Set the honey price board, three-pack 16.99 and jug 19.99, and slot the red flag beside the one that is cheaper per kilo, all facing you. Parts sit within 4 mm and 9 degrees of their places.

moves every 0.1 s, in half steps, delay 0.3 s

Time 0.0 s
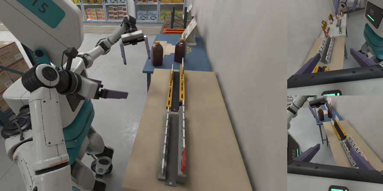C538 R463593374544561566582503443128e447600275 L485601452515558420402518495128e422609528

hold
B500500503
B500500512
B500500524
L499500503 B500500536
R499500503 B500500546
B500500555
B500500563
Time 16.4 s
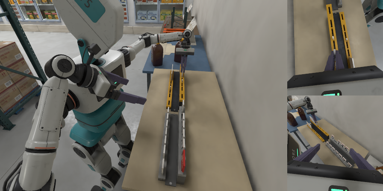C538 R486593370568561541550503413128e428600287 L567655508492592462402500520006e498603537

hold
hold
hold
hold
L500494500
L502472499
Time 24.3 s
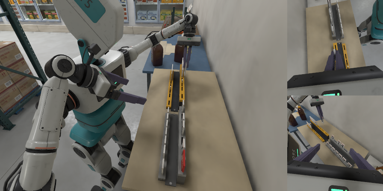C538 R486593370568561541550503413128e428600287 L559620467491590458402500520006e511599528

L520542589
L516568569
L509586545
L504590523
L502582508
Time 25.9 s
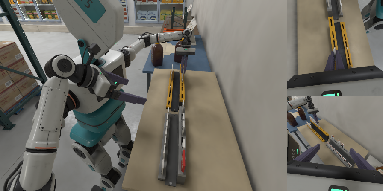C538 R486593370568561541550503413128e428600287 L565650495491591459402500520006e498602537

L500510500
L500512500
L499514498498500501500
L499512498
L499510498
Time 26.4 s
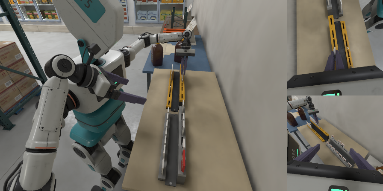C538 R486593370568561541550503413128e428600287 L565653496492591459402500520006e497602537

L499508498
L501506497
hold
hold
L500500500500500500500
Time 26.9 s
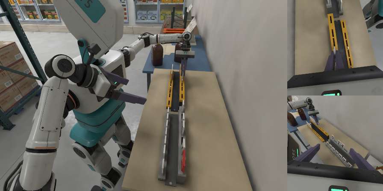C538 R486593370568561541550503413128e428600287 L565655496492591459402500520006e497602537

hold
hold
hold
hold
L500500500500500500524
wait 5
L501490497
L499466494
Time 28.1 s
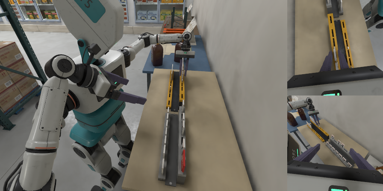C538 R486593370568561541550503413128e428600287 L565655496491591459402500520030e497602537

L489452476
L476458445
L466476418
L461496405
L458508404500500500500
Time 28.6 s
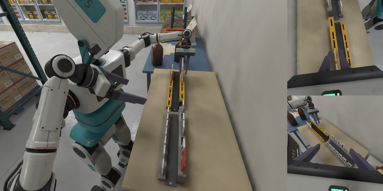C538 R486593370568561541550503413128e428600287 L563648492492591459402500520030e497602537

L458514404500500500500
L459516402
L459518402500500500500
L459516402
L459516402501500502500
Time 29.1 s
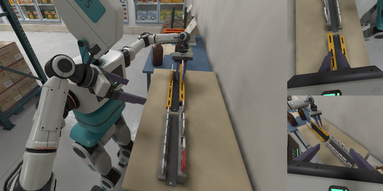C538 R486593370568561541550503413128e428600287 L552648466492592460402500520030e499602536

L460518403
L460516403500500500500
Re498500501 L460516403502500499500e559502453
L458516404e563502441
L460520403e561508436
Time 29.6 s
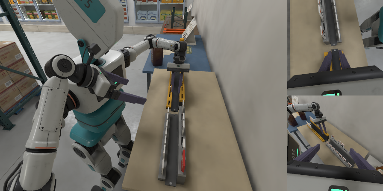C538 R486593370568561541550503413128e428600287 L540653438492592462402499520030e512604528

L462530407500500500500e559508430
L466540418e549512431
L472554438
L483560461
L494552485
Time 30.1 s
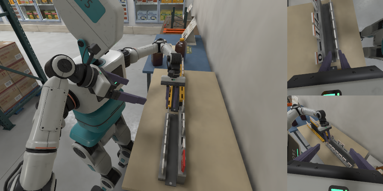C538 R486593370568561541550503413128e429600287 L529660412492593464402500520030e529606509

L499534498
L501514502
hold
hold
L500500500
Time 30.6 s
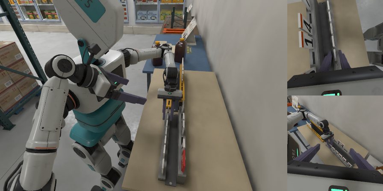C538 R486593370568561541550503413128e428600287 L525672405492593463402500520030e531611504

L500500500500500500470
hold
hold
hold
hold
hold
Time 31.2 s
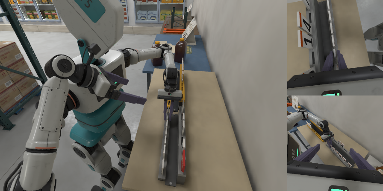C538 R486593370568561541550503413128e428600287 L526672405492593463402500520006e531611505

L500496500
L500484500
L500472500
L500462500
L500446500
L500424500
